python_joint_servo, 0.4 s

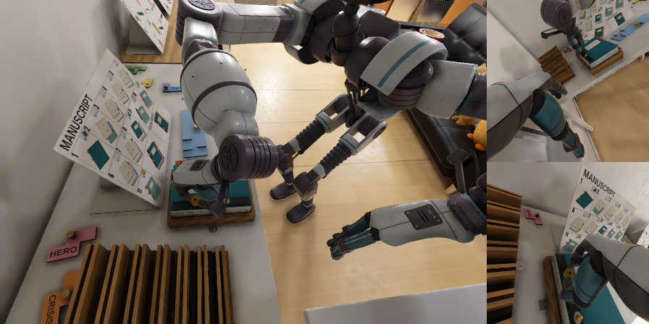R joints 136 -2 -100 83 -103 110 -41, 741 182 84, 2 1 -100, 52 -85 0, 9, tips 23 36 133, 27 75 135, 9 56 78. L joints 96 116 -56 132 107 -49 -5, 474 480 157, 0 0 -100, -92 39 0, 119, tips 22 14 152, 30 -130 154, 6 -130 154. Torso joints 283. Base. Camera 820 481 614, -37 -52 -77, -86 50 8
right.servo_j([2.367, -0.026, -1.738, 1.447, -1.804, 1.912, -0.713])
right.gripper.move(0.009)
right.move_thumb(0.023, 0.036, 0.133)
right.move_index(0.027, 0.075, 0.135)
right.move_middle(0.009, 0.056, 0.078)
left.servo_j([1.681, 2.029, -0.984, 2.303, 1.862, -0.862, -0.088])
left.gripper.move(0.119)
left.move_thumb(0.022, 0.014, 0.152)
left.move_index(0.030, -0.130, 0.154)
left.move_middle(0.006, -0.130, 0.154)
torso.move(0.283)
base.move(0.000, 0.000, 0.000)

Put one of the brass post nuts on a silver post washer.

right.servo_j([2.412, -0.183, -1.880, 1.077, -1.305, 2.017, -0.134])
right.gripper.move(0.000)
right.move_thumb(0.026, 0.047, 0.129)
right.move_index(0.029, 0.066, 0.130)
right.move_middle(0.009, 0.056, 0.079)
left.servo_j([1.680, 2.027, -0.986, 2.303, 1.859, -0.860, -0.086])
torso.move(0.284)
